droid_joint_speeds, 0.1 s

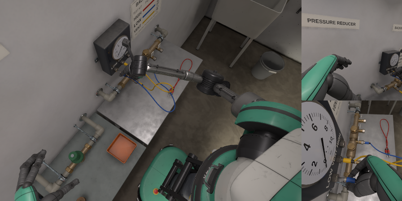R joints 50 32 -40 94 29 -102 148, 588 -208 288, 58 35 -74, -12 -86 -50, 1, tips 14 35 125, 16 58 126, 6 44 72, -10 41 64, -22 40 57. L joints 15 54 13 121 89 -59 26, 458 224 488, 21 -73 -65, -91 9 -40, 96, tips 15 12 123, 21 -106 124, 4 -106 125, -13 -107 122, -28 -104 102. Torso joints 407. Base. Camera 273 119 990, 17 -37 -91, -83 -55 7

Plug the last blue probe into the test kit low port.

[0.07, -0.08, 0.00, -0.16, 0.00, 0.02, -0.04, 1.00, 0.002, 0.016, -0.006, 0.006, -0.016, -0.009, 0.000, 0.000, 0.000, 0.000, 0.000, 0.000, 0.000, 0.000, 0.000, 0.01, 0.00, -0.01, -0.01, 0.00, 0.00, -0.01, 0.00, 0.000, 0.000, 0.000, 0.000, 0.000, 0.000, 0.000, 0.000, 0.000, 0.000, 0.000, 0.000, 0.000, 0.000, 0.000, 0.000, 0.000, 0.000, 0.00]
